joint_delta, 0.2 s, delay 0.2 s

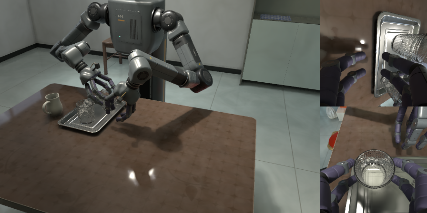R joints 20 45 -41 135 74 -68 58, 449 53 71, -2 74 -68, 100 6 4, 83, tips 23 -51 176, 22 52 176, -22 50 176, -22 -50 176. L joints 16 39 -15 122 71 -100 137, 558 167 62, 3 -49 -87, 6 -87 49, 35, tips 22 27 176, 22 -28 176, -22 -28 176, -22 27 176. Torso joints 526. Camera 1467 781 712, -80 -34 -49, -41 91 2

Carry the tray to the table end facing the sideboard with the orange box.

R502541560527568482498512t499494500i500505500m500507500r500493500 L500500500500500500500499t500500500i500500499m500500500r500500500
